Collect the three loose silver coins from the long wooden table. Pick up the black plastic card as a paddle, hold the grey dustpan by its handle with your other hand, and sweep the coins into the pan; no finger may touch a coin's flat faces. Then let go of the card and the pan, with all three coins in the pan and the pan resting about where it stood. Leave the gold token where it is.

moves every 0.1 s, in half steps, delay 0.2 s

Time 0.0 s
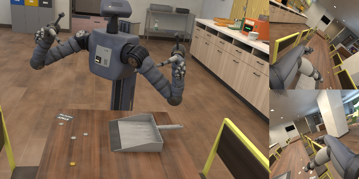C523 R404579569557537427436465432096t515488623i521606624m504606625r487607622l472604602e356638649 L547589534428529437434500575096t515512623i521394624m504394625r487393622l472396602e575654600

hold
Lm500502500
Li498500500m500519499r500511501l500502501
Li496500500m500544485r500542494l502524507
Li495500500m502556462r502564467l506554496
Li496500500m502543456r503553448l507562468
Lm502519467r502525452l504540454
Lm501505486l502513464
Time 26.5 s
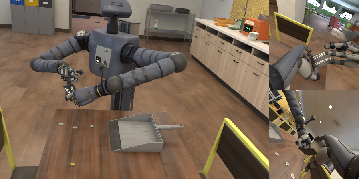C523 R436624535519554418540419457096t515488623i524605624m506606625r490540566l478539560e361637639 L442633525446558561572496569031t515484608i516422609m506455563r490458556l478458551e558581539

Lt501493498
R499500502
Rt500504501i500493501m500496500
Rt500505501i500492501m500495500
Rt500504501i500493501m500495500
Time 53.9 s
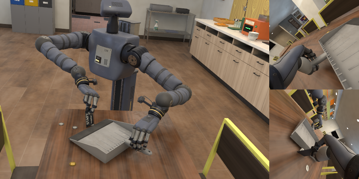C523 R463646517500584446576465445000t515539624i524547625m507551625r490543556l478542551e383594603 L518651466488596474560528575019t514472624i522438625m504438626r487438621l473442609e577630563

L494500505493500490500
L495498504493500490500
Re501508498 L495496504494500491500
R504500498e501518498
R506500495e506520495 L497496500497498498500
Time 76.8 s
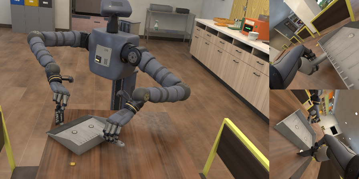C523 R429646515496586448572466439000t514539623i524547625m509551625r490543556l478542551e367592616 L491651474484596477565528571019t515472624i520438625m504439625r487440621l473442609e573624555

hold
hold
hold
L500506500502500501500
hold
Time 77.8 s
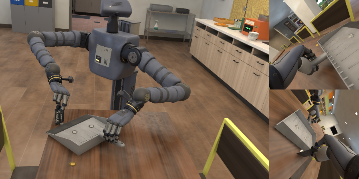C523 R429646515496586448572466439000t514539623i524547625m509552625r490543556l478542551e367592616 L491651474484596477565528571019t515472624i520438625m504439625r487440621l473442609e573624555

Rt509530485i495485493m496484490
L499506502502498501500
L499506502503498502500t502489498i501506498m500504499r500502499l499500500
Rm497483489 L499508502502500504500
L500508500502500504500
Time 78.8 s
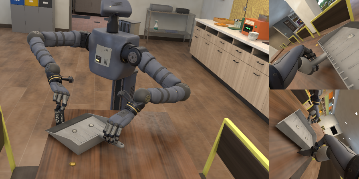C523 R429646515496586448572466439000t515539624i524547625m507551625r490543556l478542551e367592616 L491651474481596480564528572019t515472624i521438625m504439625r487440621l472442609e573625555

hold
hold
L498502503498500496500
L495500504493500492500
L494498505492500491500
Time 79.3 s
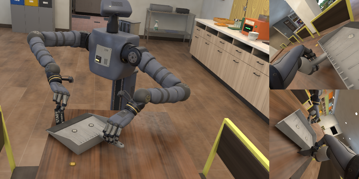C523 R429646515496586448572466439000t515539624i524547625m507551625r490543556l478542551e367592616 L491651475481596480564528572019t515472624i521438625m504439625r487439621l472442609e573625555

Rt510530485 L494496505491500488500
L494496505491500488500t503489498l501501499
L495494504490500490500
R501500498
R505500496
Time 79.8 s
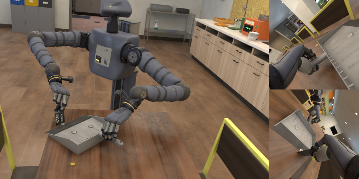C523 R429646515496586448572466439000t515539624i524547625m507551625r490543556l478542551e367592616 L490650476490596473567527570019t516472625i521438625m504439625r487439621l472442609e573624554

R506500495 Lt500489497l500499501
R504500495 L500498500
R501500498 L500498500498498499500
hold
hold
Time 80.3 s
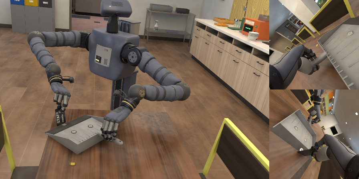C523 R430646514496586448572466439000t515539624i524547625m507551625r490543556l478542551e368592615 L490650476492595471568527569019t516472625i522438625m504439625r487439621l473442609e573623554

hold
R504500498498500496500
R508500493493500492500
R510500490488500489500
R512500487488500486500
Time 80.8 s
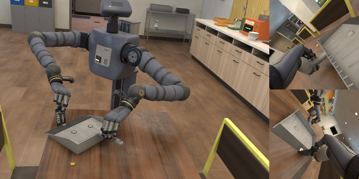C523 R430646513497585448571465439000t515539624i524547625m507551625r490543556l478542551e368593615 L490650476493595470567526569019t516472625i522438625m504439625r487439621l473442609e572623554

R515500486488500483500
R518502486486500485500
R517504488488500486500
R514504488490500487500
R508500493492500491500
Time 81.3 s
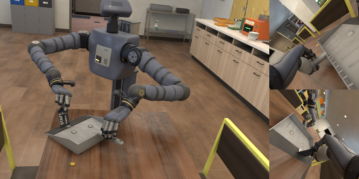C523 R434646510508579439566450444000t515539624i524547625m507551625r490543556l478542551e368608616 L490650476493595470567526569019t516472625i522438625m504439625r487440621l473442609e572623554

R499494502t511531484m497483489
R486482512
R480472523500496500500 Lt499489497i499507498
R485480534498488493500 L503494500504500505500
R490494540492482487500 L505492496509500512500
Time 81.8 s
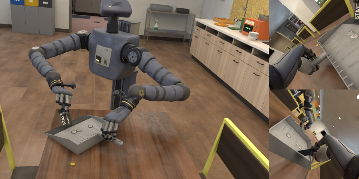C523 R435644509513575435562443447000t516539624i524548625m506550624r490543556l478542551e367614618 L490650475493595471567526569019t516472625i522438625m504439625r487440621l473442609e572623554

R492504544490478483500 L512492497512498517500
R495506546490476480500 L523492502513494520500
R497508548490474477500 L541494516509488514500
R498508549490474477500 L556496529505480506500
R496510545488474479500 L565498536502476501500
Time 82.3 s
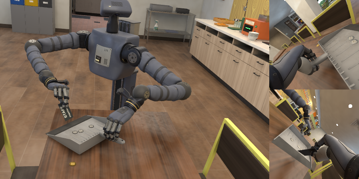C523 R433642520532567434562432461000t516539624i524548625m506550624r490543556l478542551e359606625 L492648476483596478563528573019t515473624i521438625m504440625r487440621l473442609e575623556

R497512540489478482500 L568498539500474500500m501502499
R498520526494486488500 L570498537500474500500
R500526513498492496500 L570498537500474500500
R502530504498496499500 L568500539501474498500
R500530500 L568500539501474498500
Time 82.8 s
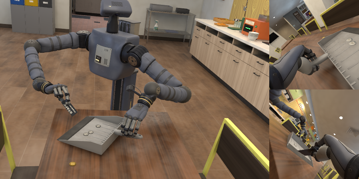C523 R433645531556554437555419480000t516539624i524548625m506550624r490543556l478542551e357608628 L509648485484596476545528585019t515473624i521438625m504440625r487441621l473441610e579635572

R500530500 L567500538500474500500
R500526500 L567498538500474500500
R502520501 L567498538500474500500e501520556
R500514500t508531484i494483491m498486491 L567500538500474500500
R500508500 L567500538500474500500
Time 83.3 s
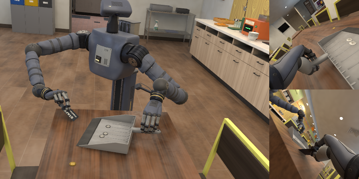C523 R433653532558553438555418482000t517539624i524548625m506549624r490543556l478542551e359613627 L529648495491596474523528593019t515473624i521438625m505440625r487441621l473441610e580645589

Rm499488493 L567500538503474500500
Ri495483492 L568500536501474498500
L564502535500476500500
L545506526501482496500
Rt506531484i494482491 L526510515502488491500
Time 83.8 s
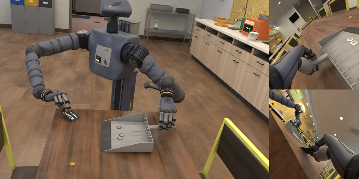C523 R433654532558553438555418482000t517539624i523550625m505548623r490543556l478542551e359614627 L548648505498596473499527596019t515473624i521438625m505440625r487441621l473441610e579650604

L510510507501494488500
L499504502501498488500
L496500499502500491500
L496498499500500493500
hold
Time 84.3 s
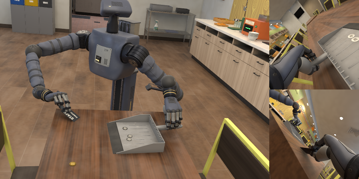C523 R433654532558553438555418482000t517539624i524549625m505548623r490543556l478542551e359614627 L555650509507596474491527596019t515473624i521438625m505439625r487440621l473442610e578651608

hold
hold
Rt502517494i497491496m500494497 Lt500494499i500503499m500501500r500501500
Rt500499500i500499500m500499500 Lt499500500i500501500m500501500r500500501
Rt500498500i500501500m500501500 Lt500502500i500498500m500498500r500498500l500498500
Rt501498500i501505501m500503500 Lt500503500i500497500m500497500r500497500l500497500
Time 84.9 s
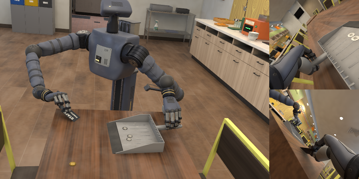C523 R433654532558553438555418482000t517538624i524550625m505548623r490543556l478542551e359614627 L555650509510596474492527596019t515473624i521438625m505439625r487440621l473442610e579650608

Rt501498500i500503500m500504500 L500500500t500503500i500496500m500496500r500496499l500495500
Rt500494500i501513500m500510501r500499502l500499501 Lt500507500i500492500m500490500r500491500l500492500
Rt499489499i500518498m500513501r501497503l501497503 Lt500513500i500485500m500484500r500485500l500484501
Rt498492499i500516499m501512501r500498506l501498505 Lt500510500l500485501
Rt499498500i500508500r500499504 Li500491500m500491500r500489500l500487500
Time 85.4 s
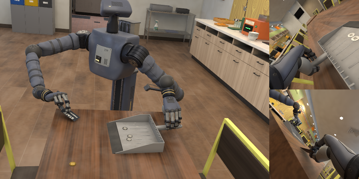C523 R433655532558553438555419482004t517533625i523552626m505553624r490542556l478541551e359614627 L554650509510596474492527596029t515477625i521433625m505434625r487435621l473437610e578650608

Rm501504501r500500503l500500503 Lt500501500l499492499
Rr500500502l500501503
Rr500500502
Rr500500502l500500502
Rr500500502
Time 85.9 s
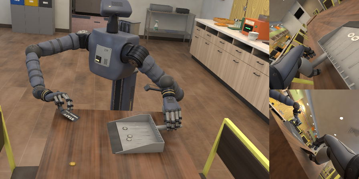C523 R433654532558553438555419482023t515527624i524566626m506565625r490540562l478539556e359614627 L554650509510596474492527596052t515487625i521420625m504420625r487420621l472418610e578650608

Rr500500502l500500501
Rr500500502l501500501
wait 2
R493500502
R486502505 L500498500
R480504507 L499490502
R474504508 L498476503
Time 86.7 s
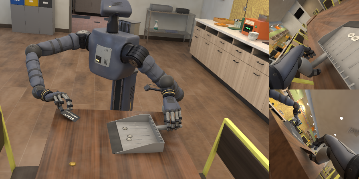C523 R432655532558553438555418482023t515528624i524566626m506566625r490540566l479539559e359614627 L555650509510596474492527596052t515487625i521420625m504420625r487419621l472418610e578650608

R471502508 L498466503
R471502508 L498460503e513480480
R471498508 L498454503
R470490510 L498444506
R466474512 L498434506
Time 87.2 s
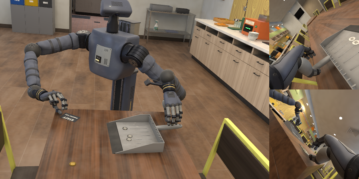C523 R425655534558553438555418482023t515528624i524566626m506566625r490540566l479539559e357613630 L554642510510596474492527596052t515487625i521420625m504420625r487419621l472418610e580648604

R462450511 L497422508
R458436513e479444524 L497416510
R458430513 L497414510
R463436512 L497424508
R471452508 L496440505
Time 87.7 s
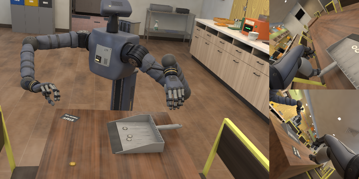C523 R415644537558553438555419482023t515528624i524566626m506566625r490540566l479539559e352605635 L553622512510596474492527596052t515487625i521420625m504420625r487419621l472418610e584640592

R481470506 L498462503
R493486502
L502498501
hold
L500500500
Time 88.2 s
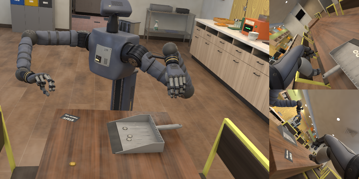C523 R409634539558553438555419482023t515528624i524566626m506566625r490540566l479539559e350597640 L553610513510596474492527596052t515487625i521420625m504420625r487419621l472418610e585632582

hold
hold
hold
hold
hold
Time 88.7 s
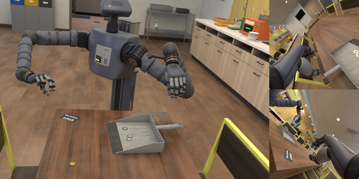C523 R409634539558553438555419482023t515528624i524566626m506566625r490540566l479539559e350597640 L553610513510596474492527596052t515487625i521420625m504420625r487419621l472418610e585632582

hold
hold
hold
hold
hold
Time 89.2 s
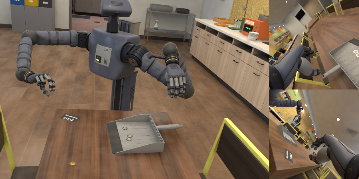C523 R409634539558553438555419482023t515528624i524566626m506566625r490540566l479539559e350597640 L553610513510596474492527596052t515487625i521420625m504420625r487419621l472418610e585632582

done
